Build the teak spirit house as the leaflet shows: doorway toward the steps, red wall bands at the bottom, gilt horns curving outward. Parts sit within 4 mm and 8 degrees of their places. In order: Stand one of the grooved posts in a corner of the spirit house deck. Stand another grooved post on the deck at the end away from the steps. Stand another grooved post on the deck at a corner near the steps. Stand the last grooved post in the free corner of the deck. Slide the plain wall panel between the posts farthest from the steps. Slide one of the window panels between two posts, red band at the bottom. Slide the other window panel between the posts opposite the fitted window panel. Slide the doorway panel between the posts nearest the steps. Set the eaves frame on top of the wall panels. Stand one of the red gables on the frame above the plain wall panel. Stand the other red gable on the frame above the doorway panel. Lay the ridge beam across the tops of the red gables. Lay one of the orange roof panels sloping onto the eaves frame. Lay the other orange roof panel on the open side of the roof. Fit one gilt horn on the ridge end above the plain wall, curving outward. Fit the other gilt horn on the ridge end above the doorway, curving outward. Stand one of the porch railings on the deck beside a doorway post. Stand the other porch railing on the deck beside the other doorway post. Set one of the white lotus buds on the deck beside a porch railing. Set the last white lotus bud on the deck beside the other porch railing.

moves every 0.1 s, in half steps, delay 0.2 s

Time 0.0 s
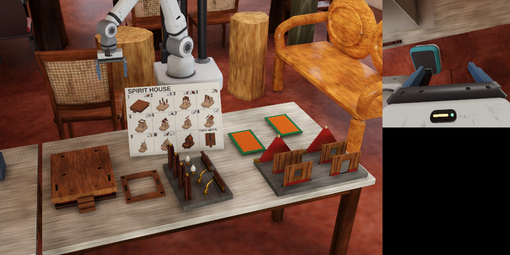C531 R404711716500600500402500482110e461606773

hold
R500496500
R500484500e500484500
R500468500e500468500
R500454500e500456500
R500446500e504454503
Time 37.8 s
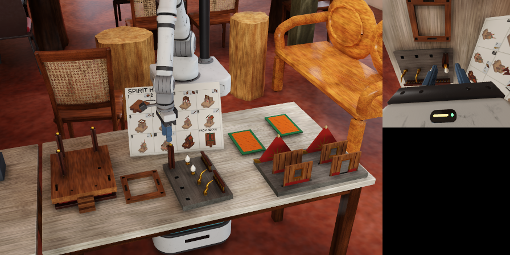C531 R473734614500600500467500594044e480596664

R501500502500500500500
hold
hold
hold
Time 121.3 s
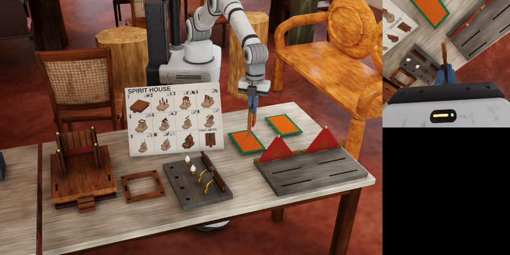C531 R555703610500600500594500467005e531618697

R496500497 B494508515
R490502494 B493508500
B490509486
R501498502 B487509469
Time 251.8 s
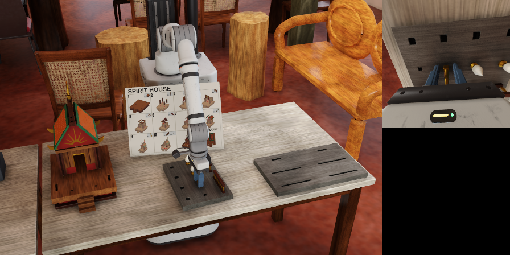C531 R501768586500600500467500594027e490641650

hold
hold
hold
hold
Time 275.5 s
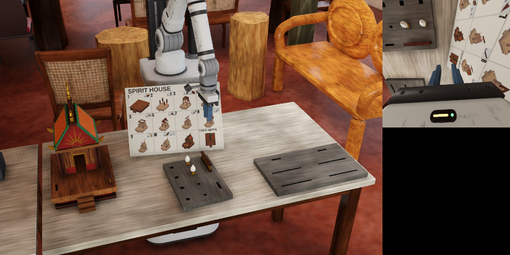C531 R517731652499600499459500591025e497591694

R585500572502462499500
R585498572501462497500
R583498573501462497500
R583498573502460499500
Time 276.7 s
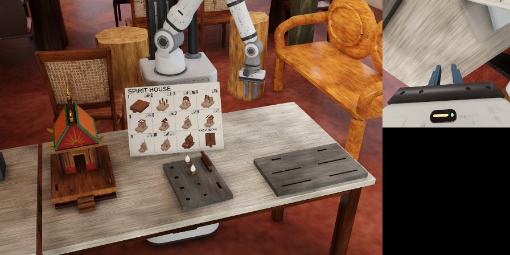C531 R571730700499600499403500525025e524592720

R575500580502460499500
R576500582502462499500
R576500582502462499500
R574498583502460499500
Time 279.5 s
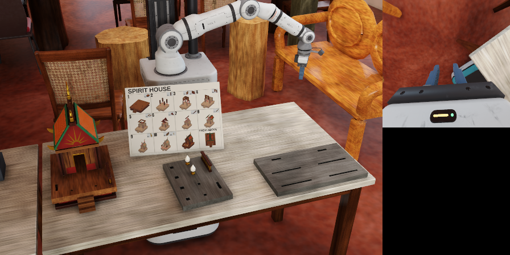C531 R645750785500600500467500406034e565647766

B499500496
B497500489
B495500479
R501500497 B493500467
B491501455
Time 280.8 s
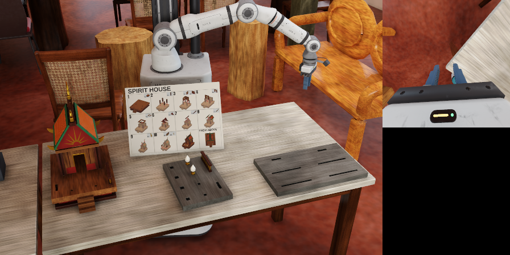C531 R644750746500600500443500418034e561647749

R501500497 B476509394
B477507396
B480507397
B477512399
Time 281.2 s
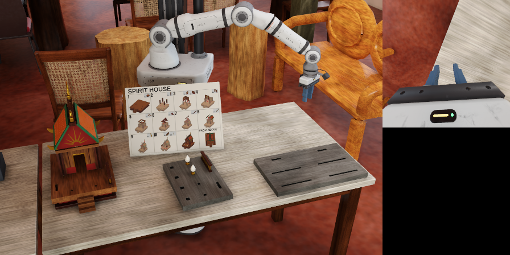C531 R634750712499600500424499434034e553647734

B475514404
B479508414
B479509416
R496496497 B477514420
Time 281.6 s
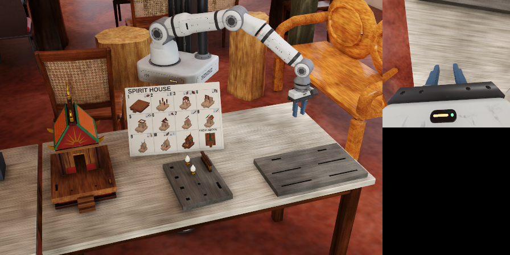C531 R613751677499600500409499458034e541647721

B478511423
B481507431
B480511434
R510504501 B480512437
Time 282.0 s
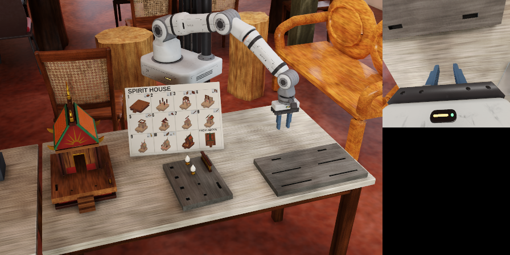C531 R583749651500600500401500483034e530647713

B485507449
B486509452
B486511458
R512508498 B490509467
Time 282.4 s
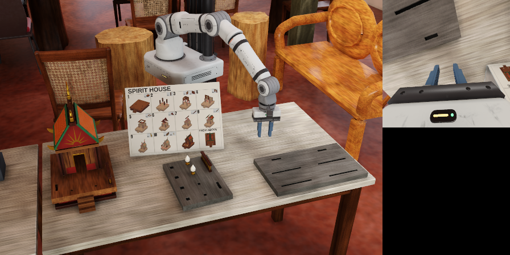C531 R566749641500600500400500498034e521646709

B494508474
R494494501 B497509478
B499510485
R508504502
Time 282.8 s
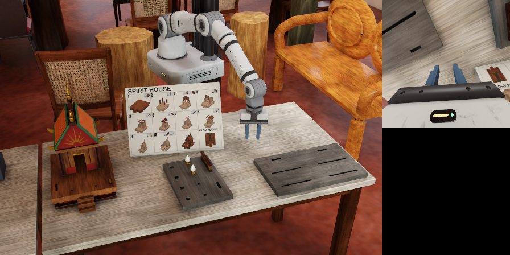C531 R556749636500600500400500507034e518647708

R499498503
hold
hold
hold
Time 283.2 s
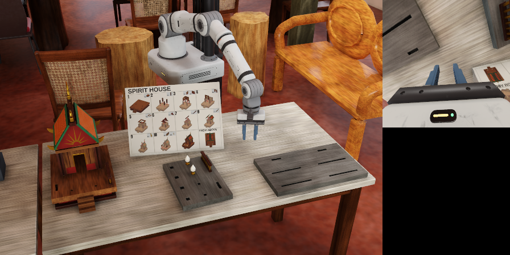C531 R556750635500600500400500508034e518647709

B500500500
B503500499
B511500496
B521500492
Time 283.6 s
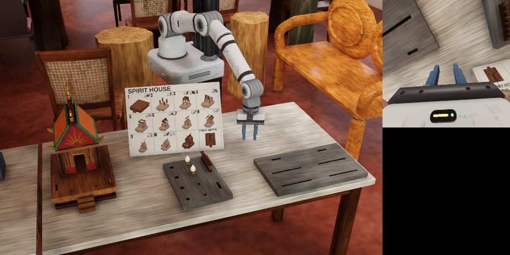C531 R556750635500600500400500508034e518647708

B529500487
B537499480
B543498472
R495500498 B549498466
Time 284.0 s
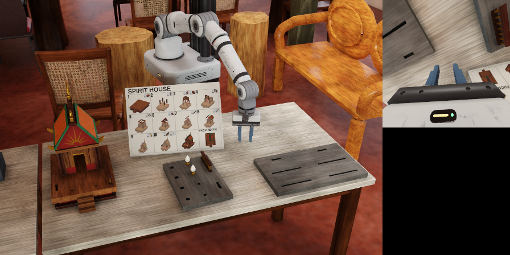C531 R545750630500600500400500509034e508647703

R495500498 B553497463
B555497460
B555496459
R500500500 B554496460
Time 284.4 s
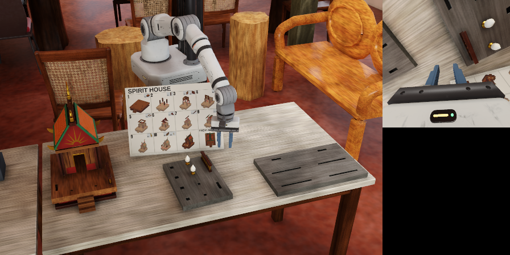C531 R516750617500600500401500514034e483646692

B551495461
B547495464
B542495469
B534495476
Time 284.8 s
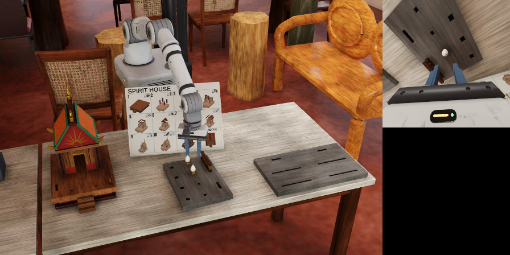C531 R488750606500600500402500520034e456647682

B527495483
R505500502 B518494491
hold
B507494507
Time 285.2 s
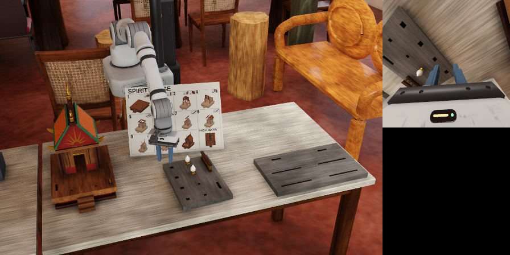C531 R465750598500600500403500526034e440647677

B513494519
B522495537
R495500498 B530496559
R505500502 B538498582
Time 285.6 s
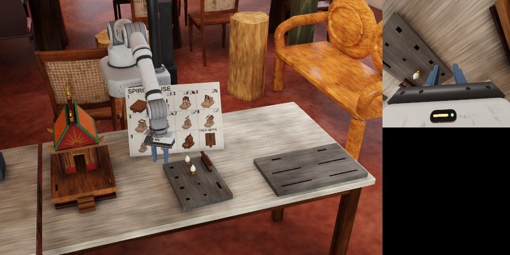C531 R461750597500600500403500526034e436647675

B545500602
R502500499 B550502613
B553502621
R502498504500498500500 B554504628
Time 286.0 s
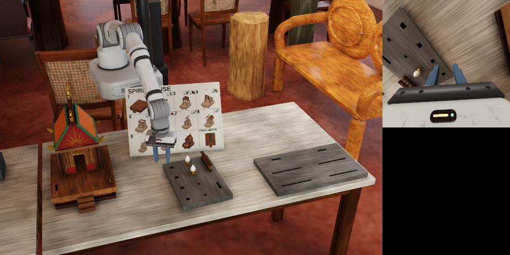C531 R469749597500600500401500514034e435647672

R504498503 B556506632
B553507628
B546505617
B540506604
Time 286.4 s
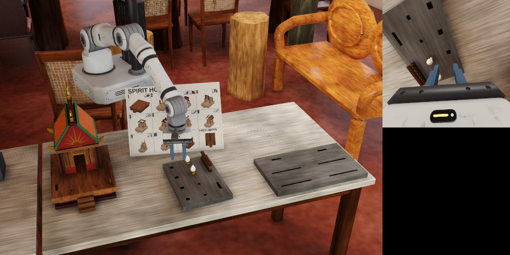C531 R486750603500600500400500492034e437647669

R505498504 B535510582
R498508488 B524507556
R492502493500502500500 B511503531
hold
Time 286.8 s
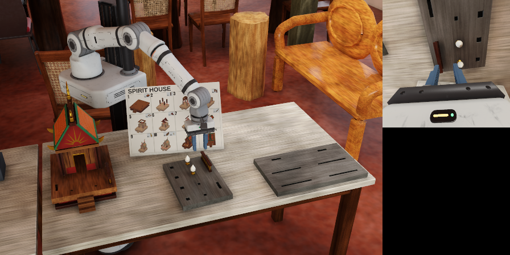C531 R505750616500600500404500471034e443647671

R500502496
R495504491
hold
hold
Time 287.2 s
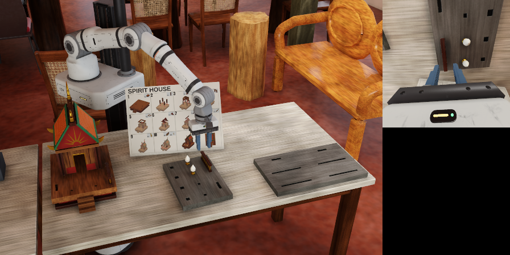C531 R507750618500600500405500468034e443647671

R503502501
hold
hold
hold
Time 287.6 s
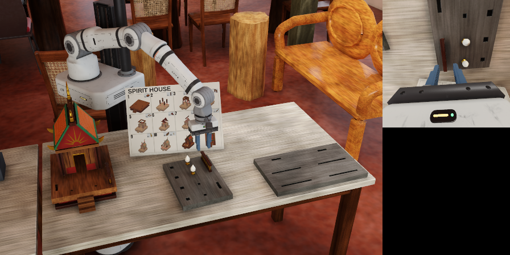C531 R507750619500600500405500468034e444647672

hold
R500514504 B500500500
R502530508
R503542510500498500500
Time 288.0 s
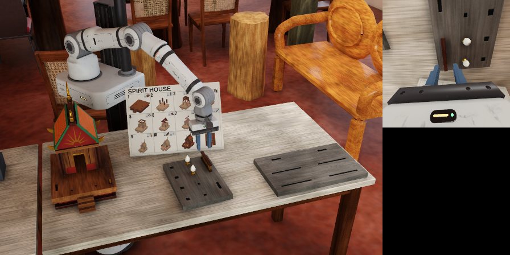C531 R507750620500600500405500468034e444647672

R502544508
R500548504
R500552504
R500550500
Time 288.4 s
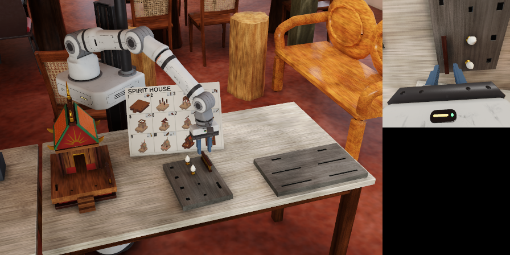C531 R508758622500600500406500467034e446653672

R500540500
R500522500
hold
hold
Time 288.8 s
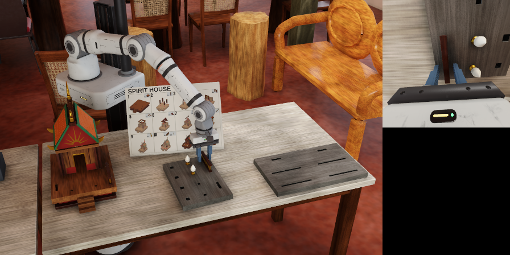C531 R508768622500600500406500467034e447659671

R499498498500500500466
hold
hold
hold
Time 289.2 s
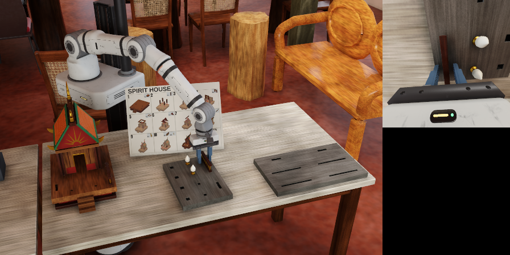C531 R508768621500600500406500467026e447659671

hold
hold
hold
hold
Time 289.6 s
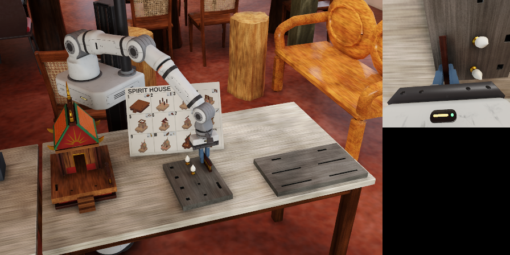C531 R508768621500600500406500467011e447659671

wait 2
R500478500
R498456501
R494436494502506499500
R485430485503512501500
R472424470505524502500
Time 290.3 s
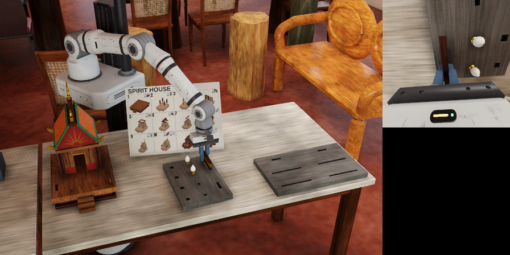C531 R507760621500600500405500468011e445653671

R460422460508532502500
R453426455508538502500
R450432454505540502500
R448442453504540503500
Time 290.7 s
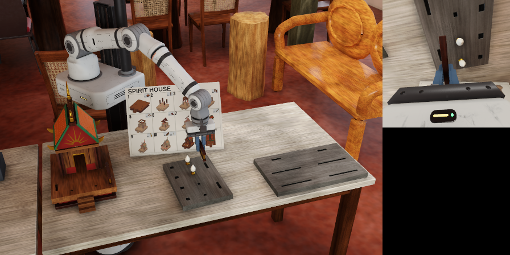C531 R501746615500600504401500486011e439644668

R448450453503538501500
R448460453503538501500
R448468453501540502500
R448472453500540500500
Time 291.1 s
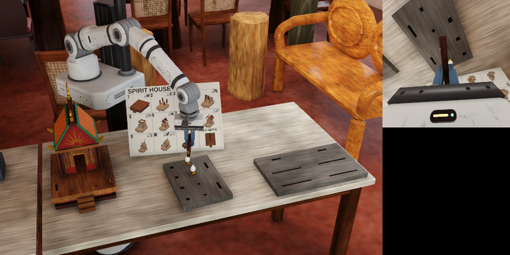C531 R490735605501600506401500514011e432637663

R448478453500540500500
R446482454500540500500
R448486453498538501500
R446490454497538499500
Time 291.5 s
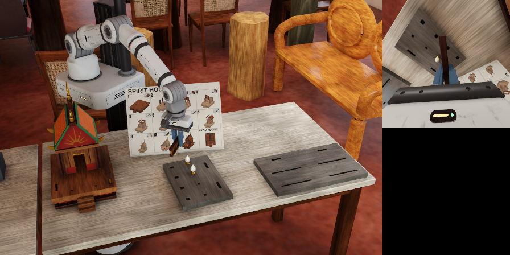C531 R479730595502600507409499542011e425634659

R443494453497540499500
R443496453497540499500
R444498455497538499500
R443500458497538499500
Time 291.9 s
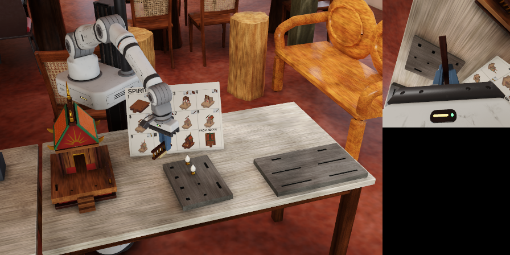C531 R468728586504600504425500566011e418633655

R440500457497540499500
R440500457497540499500
R440500457497540499500
R440500460497540499500
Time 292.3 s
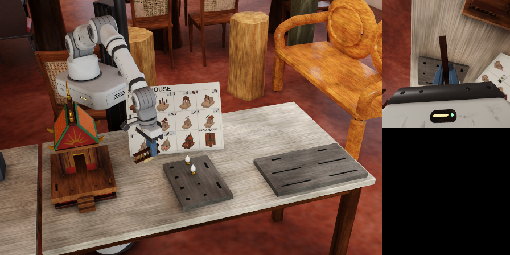C531 R454728576506600501450502587011e411632651

R438500461497538499500
R437500464497538499500
R435500464498540496500
R435500467498540496500
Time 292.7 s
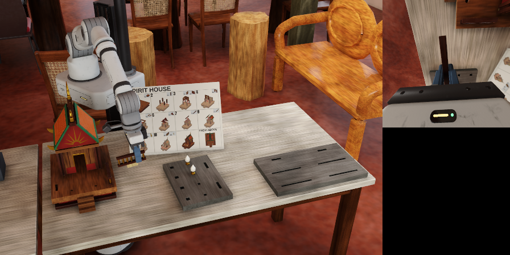C531 R441728567506600497477504597011e404632648

R434498470499538498500
R435498472500538500500
R433498473499540498500
R432498475499540498500
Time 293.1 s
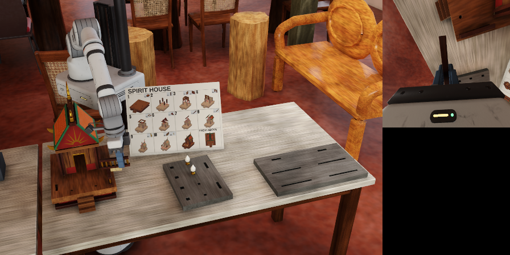C531 R427728561507600495505505600011e397632645

R430496479499540498500
R431496482502538499500
R431496485502538499500
R431498490502540499500
